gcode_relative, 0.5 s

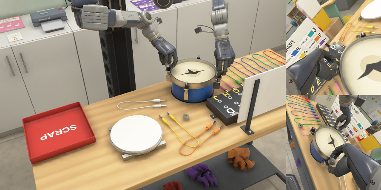R 348 58 133, 1 0 -100, 88 48 1, 30, tips 15 24 124, 24 69 125, 7 70 125, -10 41 66, -22 39 60. L 535 214 132, 0 0 -100, -91 41 0, 19, tips 15 -31 124, 24 -64 125, 7 -66 125, -10 -42 56, -22 -42 51. Base. Camera 1361 -613 866, -71 37 -60, 50 86 -6

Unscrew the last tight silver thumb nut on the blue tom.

T1 G91 G1 X1.0 Y1.5 Z-0.1 A0.2 B0.1 C-42.5 S30.7
T2 G91 G1 X1.1 Y-0.6 Z-0.5 A0.5 B0.0 C44.8 S3.7
T2 M100 (thumb) 0.3 0.6 -0.1
T2 M100 (middle) -0.2 1.1 -0.3
